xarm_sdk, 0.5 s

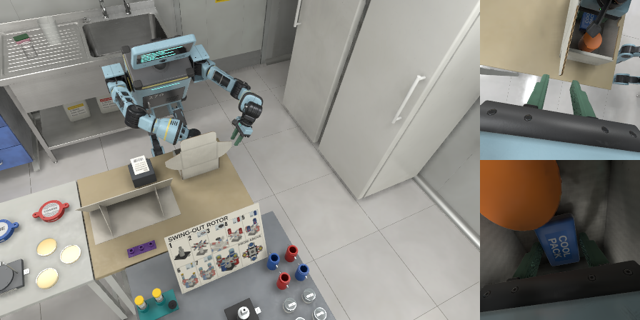R 582 -20 21, 0 -20 -98, 100 -1 0, 63. L 661 220 195, 0 -45 -89, -100 3 -1, 37. Base. Camera 1697 -305 1483, -55 30 -78, 43 90 5
right.set_servo_cartesian([582.0, -20.5, 20.8, 179.8, 11.5, 89.1])
right.set_gripper_position(487)
left.set_servo_cartesian([660.8, 220.3, 195.5, -179.4, -27.1, -91.8])
left.set_gripper_position(284)
base.move(0.0, 0.0, 0.0)

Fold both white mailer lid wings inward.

right.set_servo_cartesian([581.8, -20.0, 63.5, 179.8, 11.5, 89.1])
left.set_servo_cartesian([660.8, 220.2, 195.5, -179.3, -27.1, -91.8])
base.move(0.0, 0.2, 0.0)
